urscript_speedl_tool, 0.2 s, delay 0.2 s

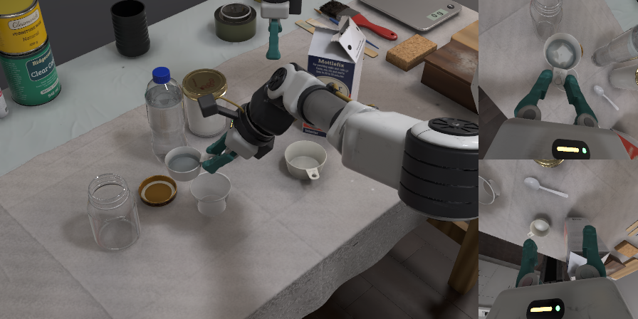R 55 640 972, 0 100 0, 8 0 100, 72. L -50 705 734, -63 77 10, 15 0 99, 18. Camera 1770, -1 70 72, 100 1 0

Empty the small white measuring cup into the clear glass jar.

speedl(in_tool([0.001, 0.002, 0.000, 0.00, 0.00, 0.00]), a=5) # right
rq_move(0) # right
speedl(in_tool([0.062, 0.030, 0.014, 0.15, 0.01, -0.20]), a=5) # left
rq_move(255) # left
